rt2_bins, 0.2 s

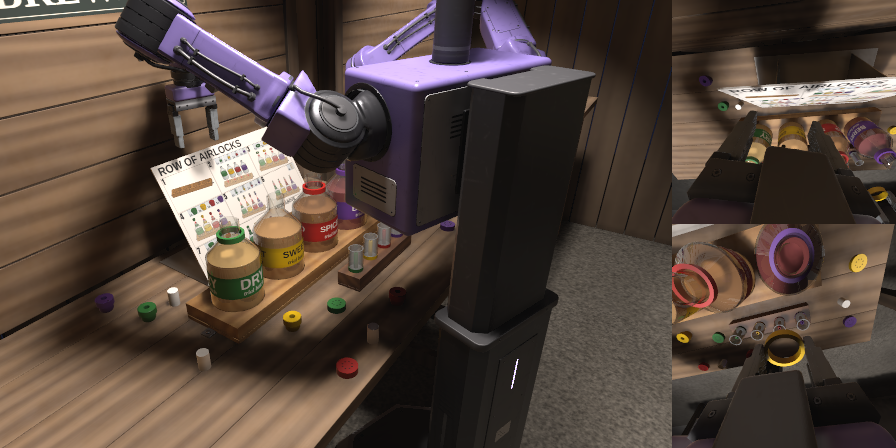R 331 -79 251, -10 -2 -100, 27 -96 0, 54. L 551 263 316, 0 0 -100, 4 -100 0, 74. Base. Camera -529 675 671, 71 -53 -46, -60 -80 -1

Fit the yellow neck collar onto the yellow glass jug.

0 128 128 128 128 128 128 136 128 128 128 128 128 128 54 131 128 148
